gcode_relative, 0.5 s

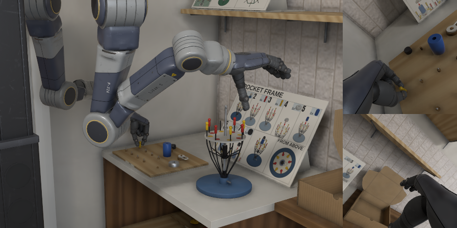R 380 -359 377, 57 -10 -82, 81 -13 58, 96, tips 15 -12 123, 21 106 124, 4 106 125, -13 107 122, -28 104 102. L 535 384 35, 0 0 -100, -99 12 0, 0, tips 15 -37 125, 16 -58 126, 6 -44 74, -10 -40 66, -21 -40 59. Base. Camera -487 -1110 597, 60 76 -24, 78 -62 0

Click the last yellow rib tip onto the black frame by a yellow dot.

T2 M100 (thumb) 1.4 -10.7 -4.7
T2 M100 (index) 2.6 10.8 -4.7
T2 M100 (middle) 0.1 -0.2 -3.4
T2 M100 (ring) 0.0 0.0 -4.0
T2 M100 (little) -0.2 0.0 -2.5
